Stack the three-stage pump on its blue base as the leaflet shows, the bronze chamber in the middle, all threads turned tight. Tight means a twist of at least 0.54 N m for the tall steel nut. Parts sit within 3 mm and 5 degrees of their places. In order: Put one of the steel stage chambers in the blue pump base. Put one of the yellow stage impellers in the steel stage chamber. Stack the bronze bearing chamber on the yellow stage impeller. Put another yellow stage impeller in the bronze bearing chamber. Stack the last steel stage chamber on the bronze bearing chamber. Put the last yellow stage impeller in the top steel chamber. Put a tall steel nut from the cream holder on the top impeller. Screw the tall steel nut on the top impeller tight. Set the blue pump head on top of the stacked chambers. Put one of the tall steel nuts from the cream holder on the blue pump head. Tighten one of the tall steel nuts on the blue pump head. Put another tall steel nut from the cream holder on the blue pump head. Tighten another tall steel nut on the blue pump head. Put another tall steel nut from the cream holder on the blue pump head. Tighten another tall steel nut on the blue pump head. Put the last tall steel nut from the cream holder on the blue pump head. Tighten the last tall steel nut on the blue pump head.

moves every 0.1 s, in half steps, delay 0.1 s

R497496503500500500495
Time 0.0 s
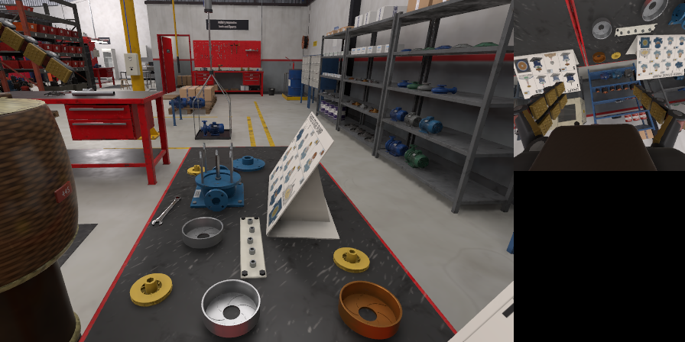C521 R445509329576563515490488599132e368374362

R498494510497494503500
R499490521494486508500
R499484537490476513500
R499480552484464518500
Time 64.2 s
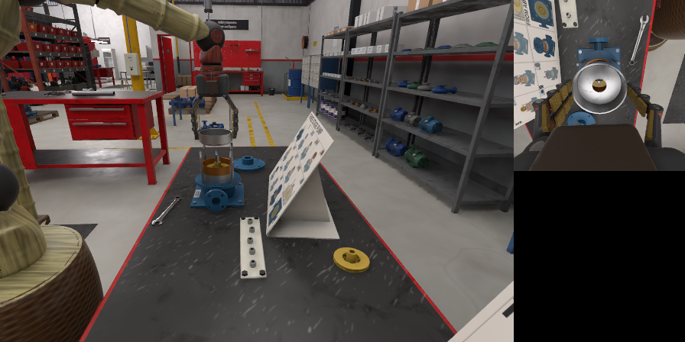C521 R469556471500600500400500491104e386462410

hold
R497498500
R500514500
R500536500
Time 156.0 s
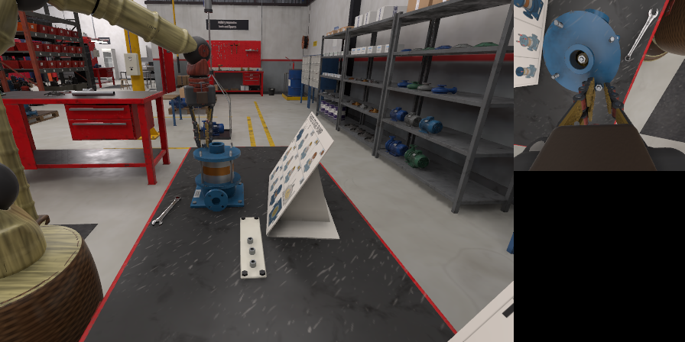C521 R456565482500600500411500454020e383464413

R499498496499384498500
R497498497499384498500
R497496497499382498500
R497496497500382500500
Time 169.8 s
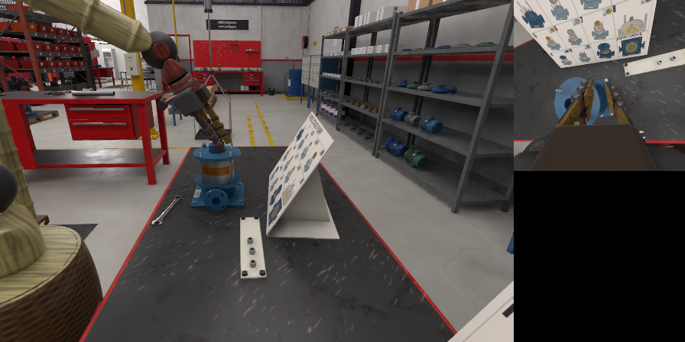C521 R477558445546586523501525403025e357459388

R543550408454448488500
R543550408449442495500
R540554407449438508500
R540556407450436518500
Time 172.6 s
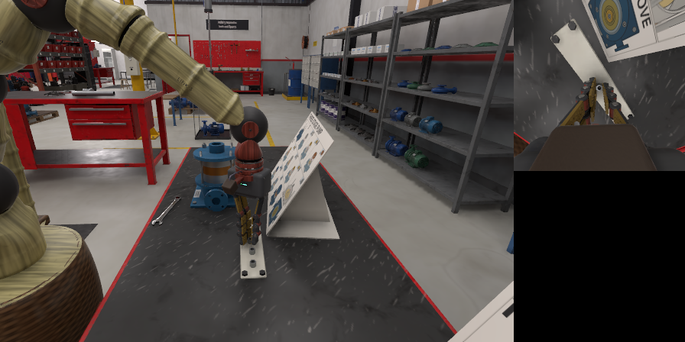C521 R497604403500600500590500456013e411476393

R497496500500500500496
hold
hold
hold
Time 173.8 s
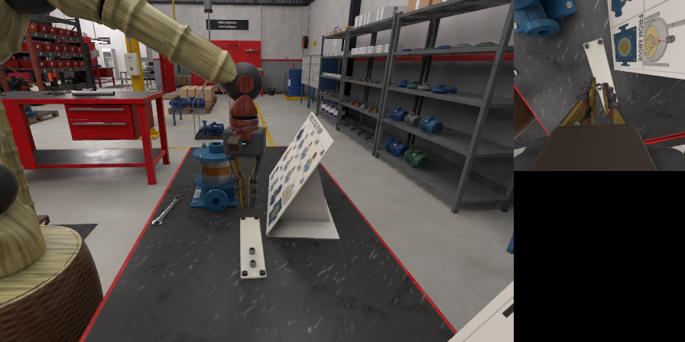C521 R495580411501600500600499493012e399468395

R475418580501406502500
R473422584501408502500
R473430587500404500500
R473442587500400500500
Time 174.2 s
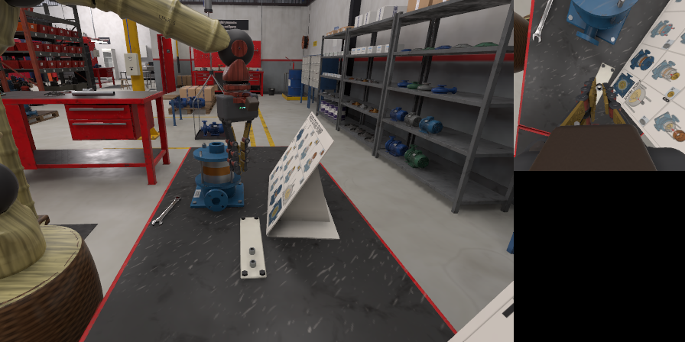C521 R489562430500600500576500565012e391464400

R473458584500396500500
R474476581501396502500
R473490584501402502500
R472502585500412500500
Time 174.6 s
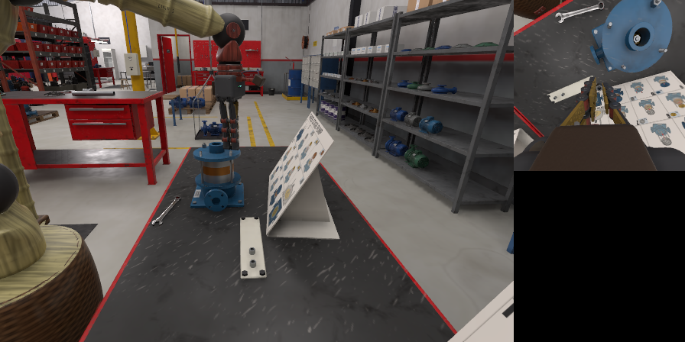C521 R484555446500600500520500598012e390464403

R480516563500440500500
R488520533503468500500
R496512508503488500500
R497502497
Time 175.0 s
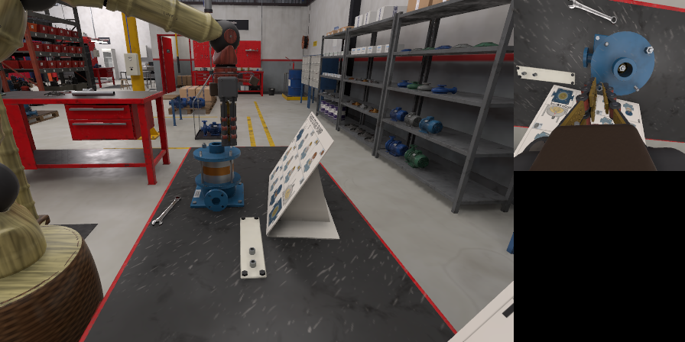C521 R480558460500600499474501597012e391465408

hold
hold
hold
R502500499
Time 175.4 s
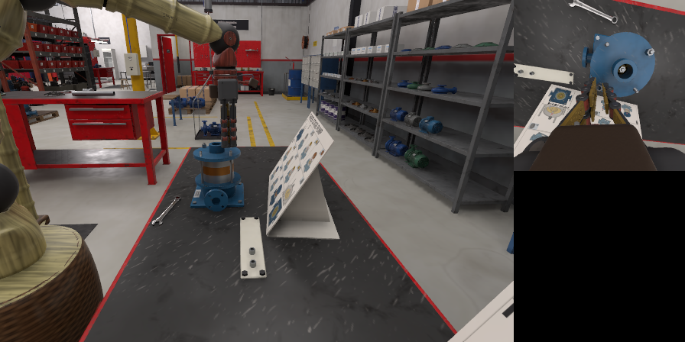C521 R480558460500600500473500596012e391465408

R503504500
R504508502
R504508502
R503506500
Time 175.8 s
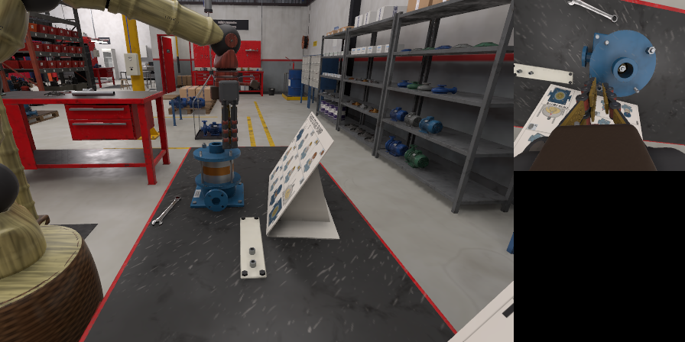C521 R480560460500600500473500596012e392465409

R502506499
R499508498
R499508498
R499508498
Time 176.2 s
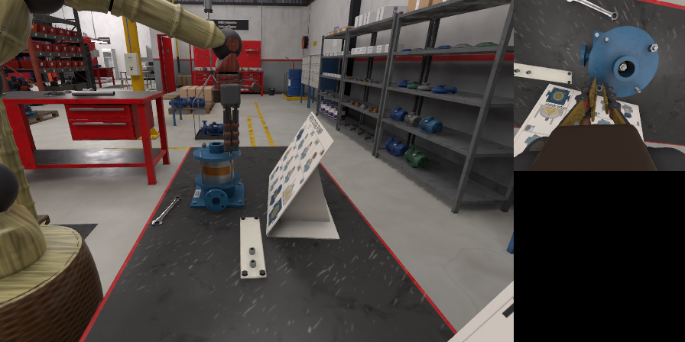C521 R481562461500600500473500596012e393466409

R497508497
R497508497
R499506498
hold
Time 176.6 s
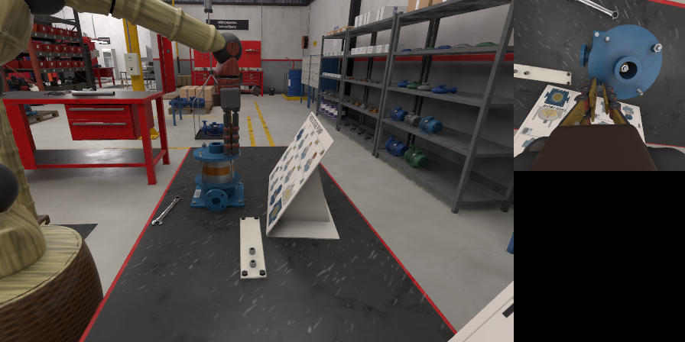C521 R481564461500600500473500596012e393466410

R499496498
hold
hold
hold
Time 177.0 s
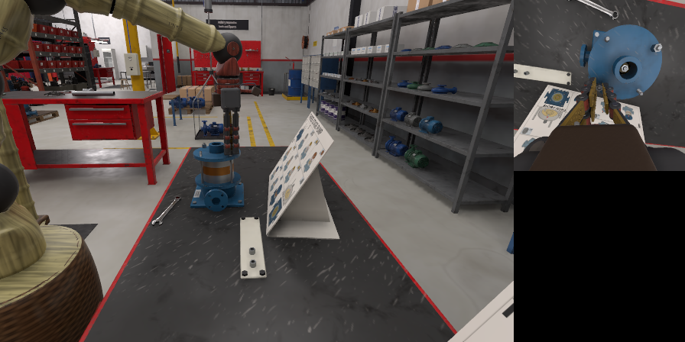C521 R481564461500600500473500596012e393467410

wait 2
R499498498502548499500
R497498497503598500500
R497498497503620500500
R497498497503620500500
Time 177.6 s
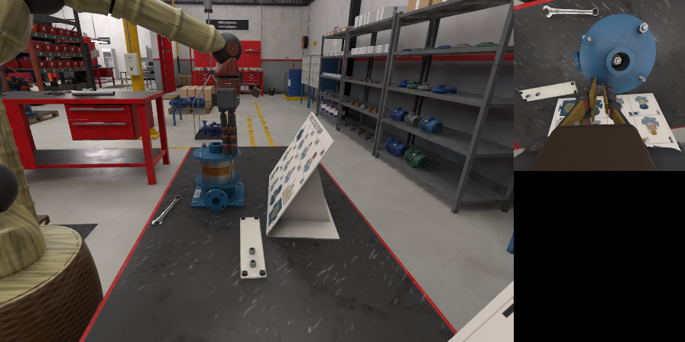C521 R481564461500600500528500596012e393466409

R497498497501620502500
R497498497501620502500
R497498497503620500500
R497498497503620500500
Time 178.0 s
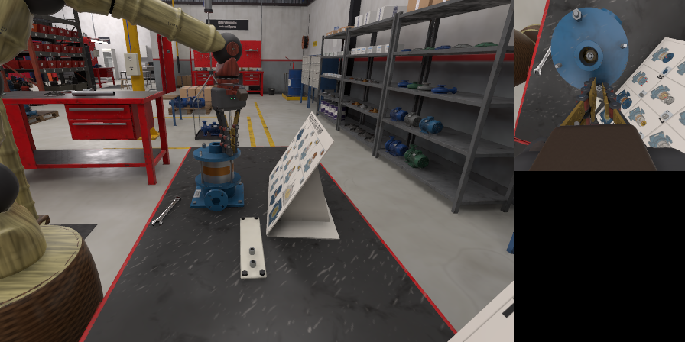C521 R481564460500600500587500550012e393466409

R497498497501620502500
R497498497501620502500
R496498498501620502500
R496498498503620500500
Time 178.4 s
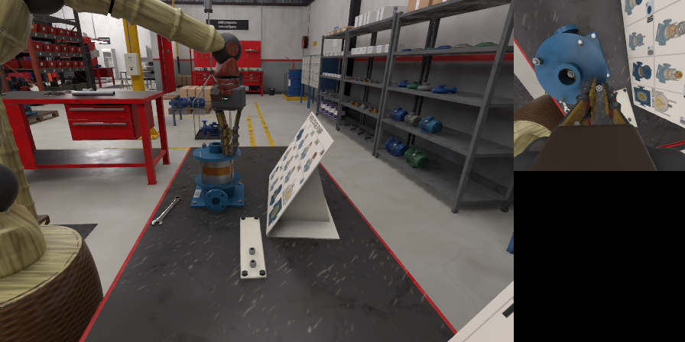C521 R481564460500600500594500465012e393466409

R496498498503620500500
R496498498503620500500
R497498500501620502500
R497498500503620503500
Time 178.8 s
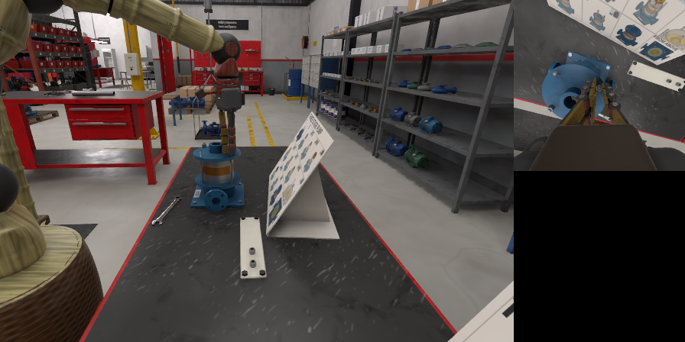C521 R481564461501600500522500403012e393466409

R497498500504620502500
R499498498503620500500
R499498498503620500500
R499498498503620500500
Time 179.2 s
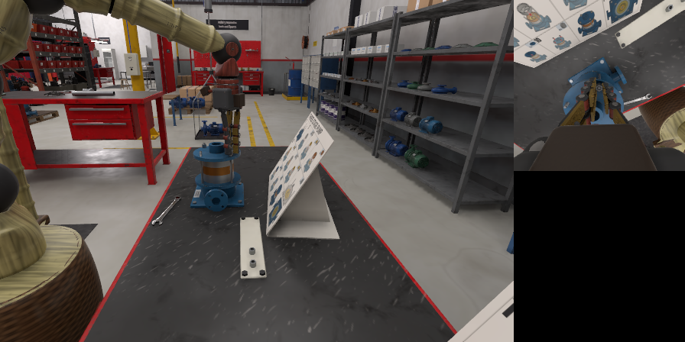C521 R481564461500600500449500414012e393466409

R499498498503620500500
R499498498501620502500
R499498498501620502500
R499498498503620500500
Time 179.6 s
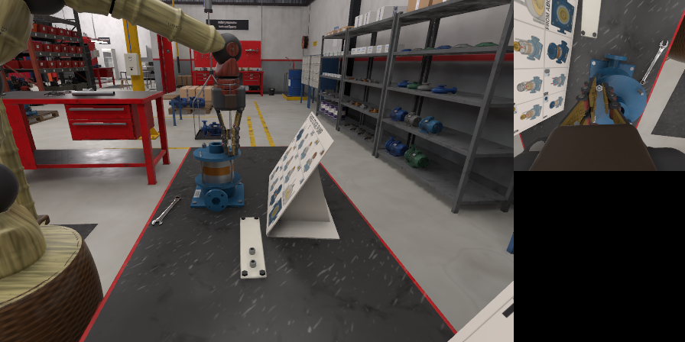C521 R481564461500600500401500485012e393466410

R499498498503620500500
R499498498503614500510
R499498498500580500508
R499498498500542500500
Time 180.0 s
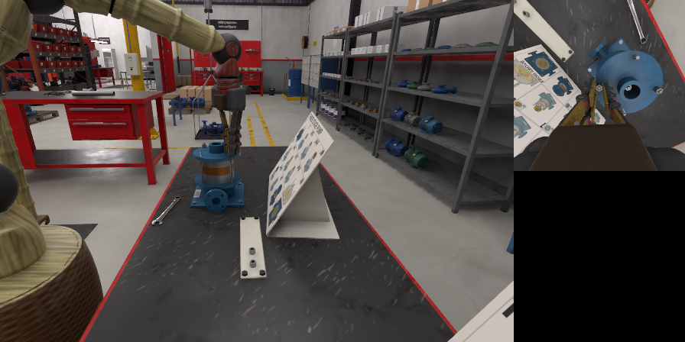C521 R481565461500600501422500563012e393466409

R499496498500508500500
R497494497500480500500
R497492497500440500500
R496494498500404500500
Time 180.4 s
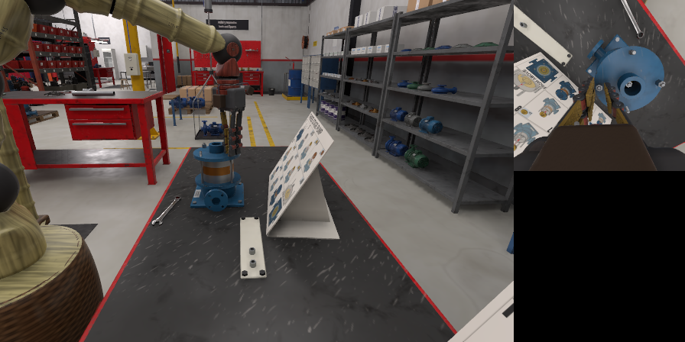C521 R481565461500600500421500562020e393466410

R497496497500386500500
R497498497499384498500
R497498497499384498500
R496496498499382498500
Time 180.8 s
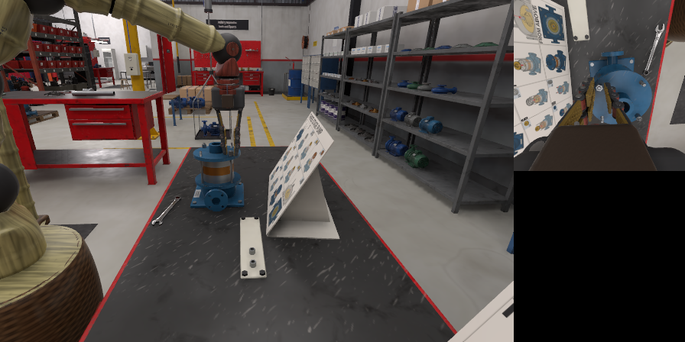C521 R481564461500600500401500485020e393466409

R497496497500382500500
R497496497500384500500
R497496497499384498500
R497496497499382498500
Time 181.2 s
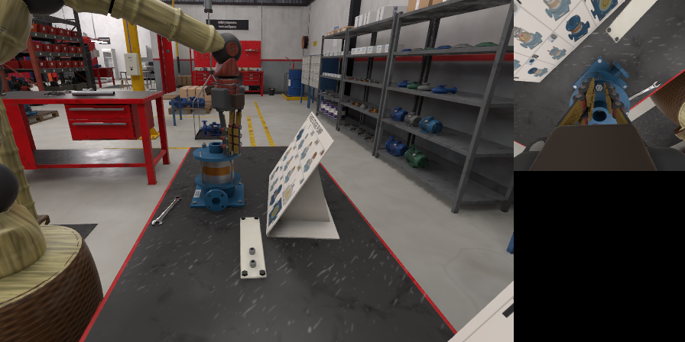C521 R481564461500600501446501416020e393466409

R497496497499382498500
R500498497499384498500
R499498496499384498500
R499496496499384498500
